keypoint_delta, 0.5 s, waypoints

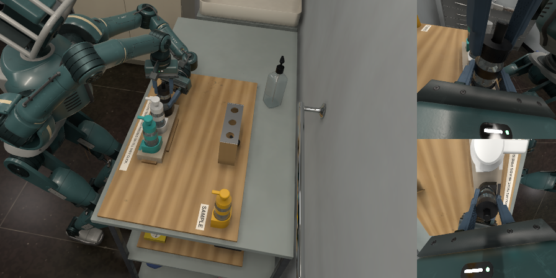R -136 848 919, 0 100 0, -100 0 -5, 44. L -140 905 917, -45 24 -86, -89 0 46, 48. Base. Camera 1004, 3 78 63, 100 -3 0

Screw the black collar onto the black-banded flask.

R500499500492500499511501502 L498500502513500492498500502 B500500500
